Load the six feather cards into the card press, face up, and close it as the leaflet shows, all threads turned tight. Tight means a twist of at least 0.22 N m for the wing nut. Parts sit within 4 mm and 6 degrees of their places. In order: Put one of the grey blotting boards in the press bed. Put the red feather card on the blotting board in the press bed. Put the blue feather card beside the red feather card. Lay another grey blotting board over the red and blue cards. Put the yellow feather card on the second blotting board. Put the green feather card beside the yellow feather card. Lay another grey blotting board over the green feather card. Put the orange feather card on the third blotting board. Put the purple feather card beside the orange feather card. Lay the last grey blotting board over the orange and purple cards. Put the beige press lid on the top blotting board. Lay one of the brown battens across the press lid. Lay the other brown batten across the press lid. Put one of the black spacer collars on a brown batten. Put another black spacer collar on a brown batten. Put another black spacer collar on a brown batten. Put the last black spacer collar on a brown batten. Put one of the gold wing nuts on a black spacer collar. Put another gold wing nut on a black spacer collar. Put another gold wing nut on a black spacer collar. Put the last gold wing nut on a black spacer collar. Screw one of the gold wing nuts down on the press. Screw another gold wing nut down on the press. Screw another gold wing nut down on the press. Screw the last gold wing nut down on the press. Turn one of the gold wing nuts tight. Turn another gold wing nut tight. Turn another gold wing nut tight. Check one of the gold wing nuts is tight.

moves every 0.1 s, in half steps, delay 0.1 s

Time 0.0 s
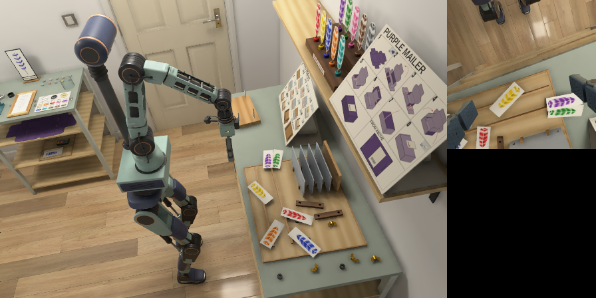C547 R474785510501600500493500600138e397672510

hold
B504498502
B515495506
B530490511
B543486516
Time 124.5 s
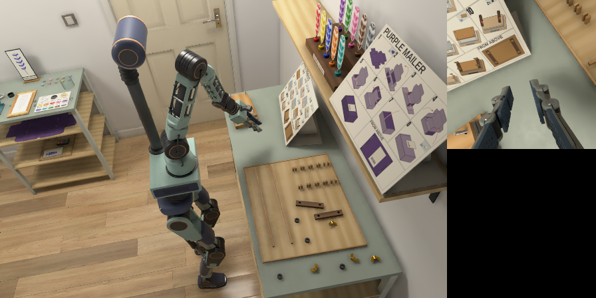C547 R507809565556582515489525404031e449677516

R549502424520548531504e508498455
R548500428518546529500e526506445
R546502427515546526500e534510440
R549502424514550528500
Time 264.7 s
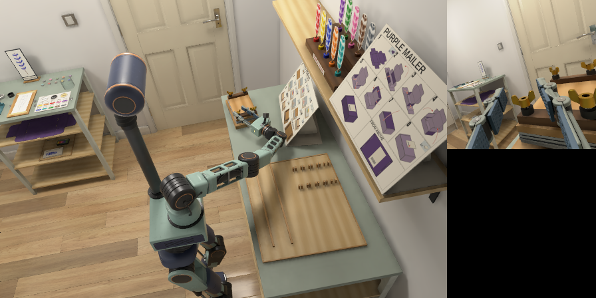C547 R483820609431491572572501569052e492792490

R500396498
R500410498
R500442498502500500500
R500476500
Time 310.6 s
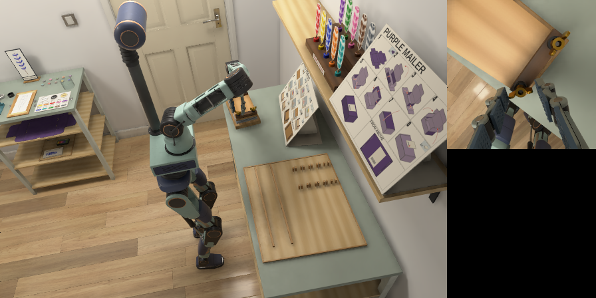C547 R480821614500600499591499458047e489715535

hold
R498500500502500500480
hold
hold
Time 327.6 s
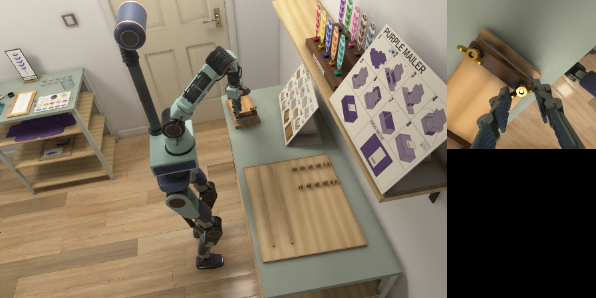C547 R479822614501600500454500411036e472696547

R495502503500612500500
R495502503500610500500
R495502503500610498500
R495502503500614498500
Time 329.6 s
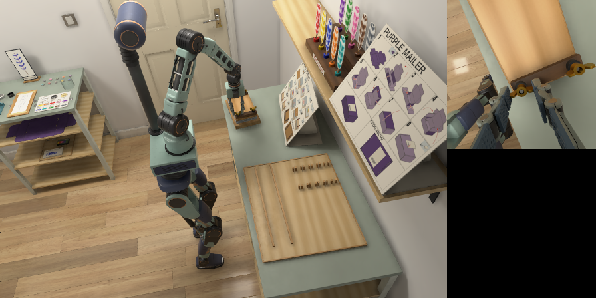C547 R479822614500600500600500501036e441685571

R498502500500606498500e459504532
R498502500498564500500
R498500500498522500500
hold
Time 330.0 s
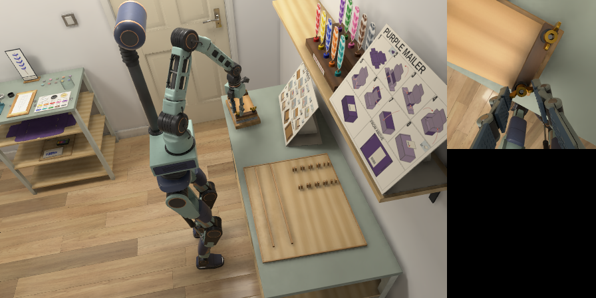C547 R479822614500600500582500443036e435686577

hold
R498500500500498500513
hold
hold
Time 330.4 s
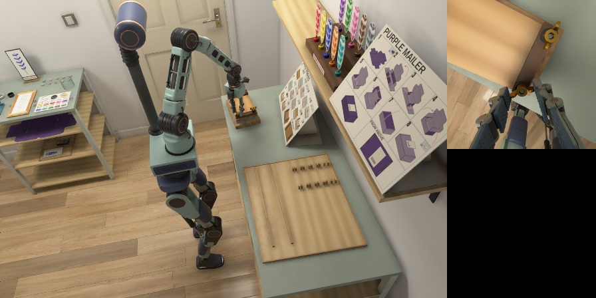C547 R479822614500600500582500443043e435686577

hold
hold
hold
R499472504500480500500
R499444510500454500500
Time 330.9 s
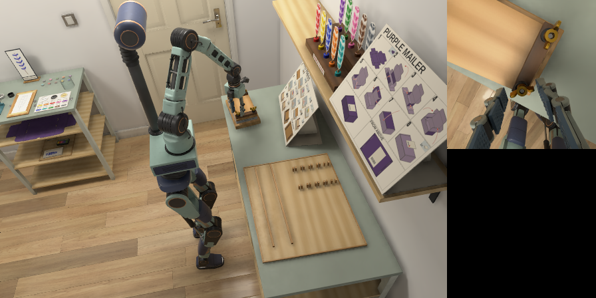C547 R479822614500600500583500445050e435686577

R495432521500428500500
R491434533500408500500
R490438539498400500500
R490438541498398500500
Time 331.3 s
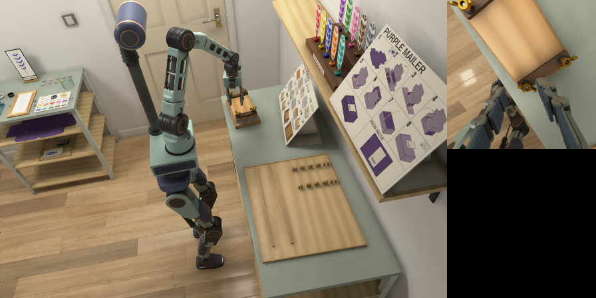C547 R477807619501600500600499500050e432681569

R487444545500400502500
R489450551500398502500
R485464560500400502500
R482480566500400502503
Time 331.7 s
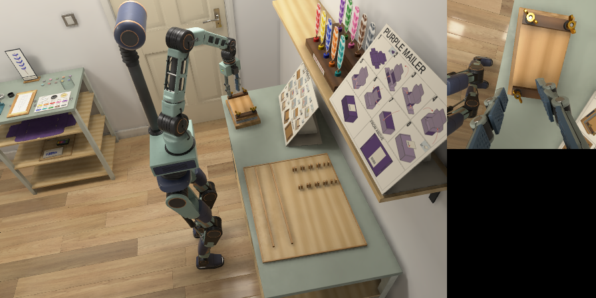C547 R475795630501600500571499570050e432680567

R482502568500400500503
R482518566500398500500
R483534560500398500500
R484548554502398502500
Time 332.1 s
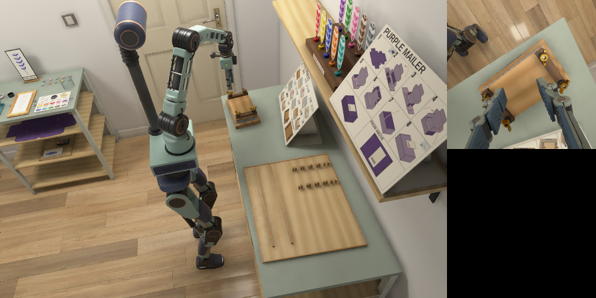C547 R471796645501600499503501600053e437684573

R487556547502398502500
R490560541502400500500
R489564537500398500500
R491564533500404500500
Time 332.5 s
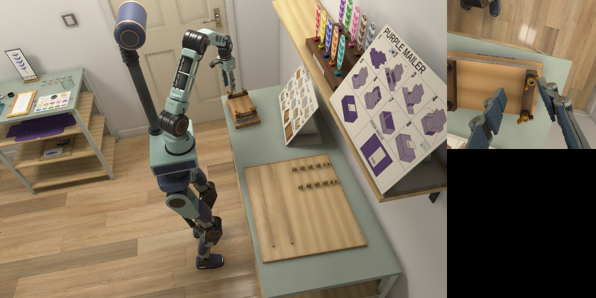C547 R468809655501600500432501573053e445693581

R495558523502430500500
R497550510502456500500
R498530502502478500500
hold
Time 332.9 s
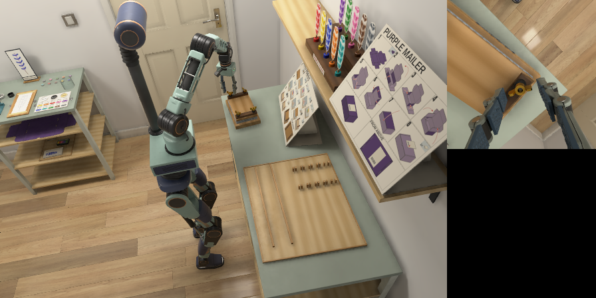C547 R467821659501600500406501534053e451701587

R500500500
hold
hold
R502500498
R504500499
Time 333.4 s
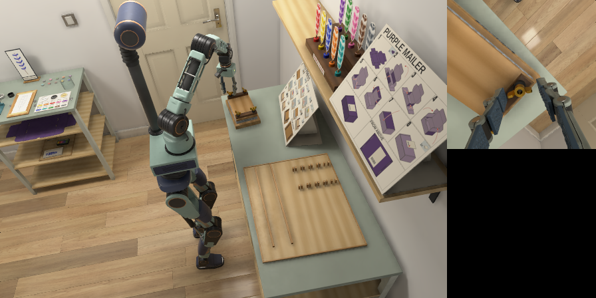C547 R467821659501600500406500533053e451702587

hold
R500500500500500500474
hold
hold
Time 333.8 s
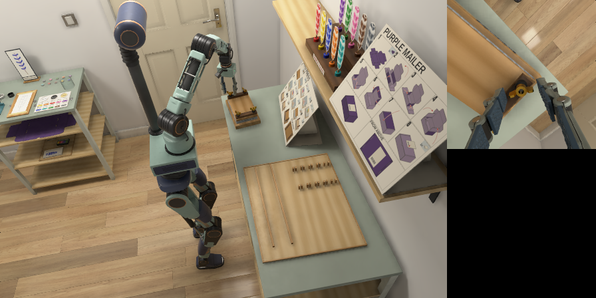C547 R467821659501600500406500533050e452702587

hold
R500500500
hold
R500500500500508500500
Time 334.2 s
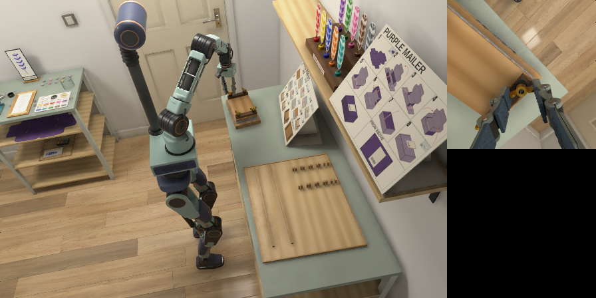C547 R467821658501600500406501533036e452702587

R500500500500546500500
R500500500500584500500
R500500500500602500500
R500500500500606500500
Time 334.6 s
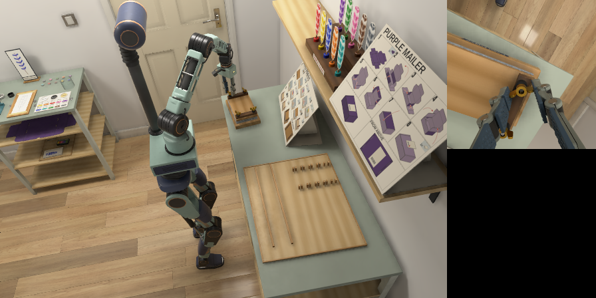C547 R467821658501600500428500569036e449701588

R500500500500608500500
R502500500500606500500
R502500500500606500500
R502500500500608498500
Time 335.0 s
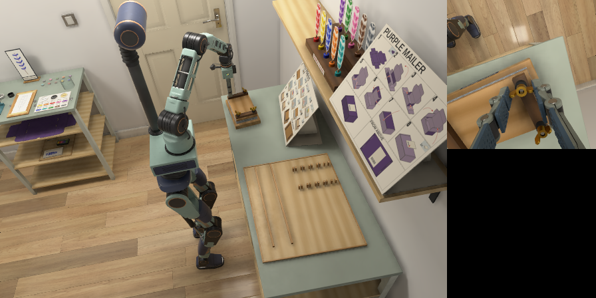C547 R467821658500600500501500600036e442700591

R502500500500606498500
R502500500500608500500
R502500500498608500500
R502500500498608498500
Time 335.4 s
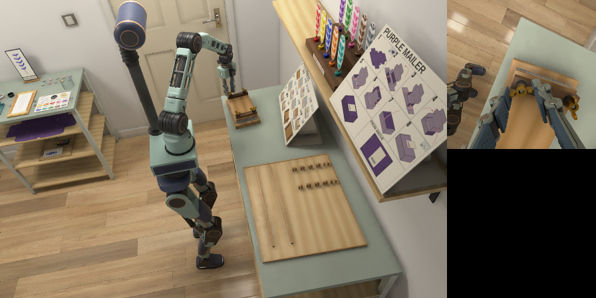C547 R467821658500600500573500568036e435700594

R502500500498606498500
R502500500500606498500
R502500498500608498500
R502500498500602498500
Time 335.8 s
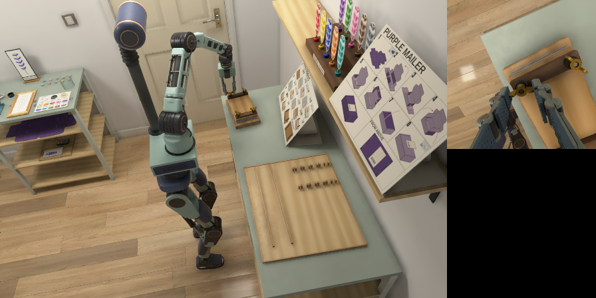C547 R467821658500600500600500494036e429701598

R502500498500562498500
R502500498498520500510
hold
hold
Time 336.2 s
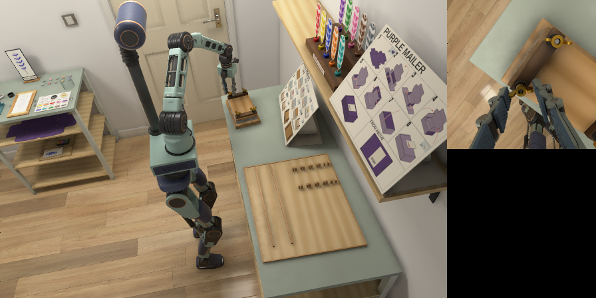C547 R468821658500600500590500457043e425702599

hold
hold
hold
R500500502500450500500
